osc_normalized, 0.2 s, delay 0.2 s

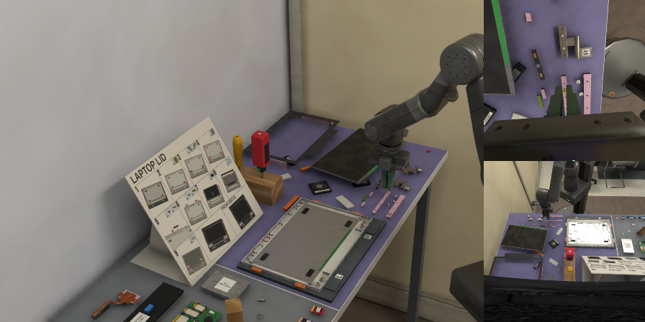R 502 127 45, 0 0 -100, -79 -62 0, 6. Base. Camera -906 1013 1142, 82 -25 -52, -33 -94 -7

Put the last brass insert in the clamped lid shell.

[-0.167, 0.221, 0.006, 0.000, 0.000, 0.000, 0.93, 0.000, 0.000, 0.000]
